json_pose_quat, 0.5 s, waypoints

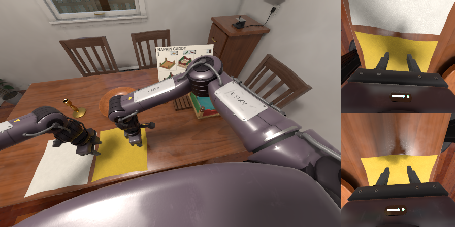R 379 105 76, 0 0 -100, -100 -2 0, 49. L 381 321 71, 0 0 -100, 100 0 0, 50. Base. Head -12 56. Camera 125 -11 668, 54 -12 -83, -21 -98 0
{"right": {"position": [0.379, 0.105, 0.076], "rotation": [0.002, 0.715, -0.699, 0.000], "gripper": 0.049}, "left": {"position": [0.381, 0.321, 0.071], "rotation": [0.001, 0.708, 0.706, 0.000], "gripper": 0.050}, "base": [0.000, 0.000, 0.000], "head": [-0.208, 0.976]}

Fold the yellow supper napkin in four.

{"right": {"position": [0.378, 0.114, 0.068], "rotation": [-0.001, 0.706, -0.708, 0.001]}, "left": {"position": [0.380, 0.323, 0.068], "rotation": [0.003, 0.707, 0.707, -0.005]}}
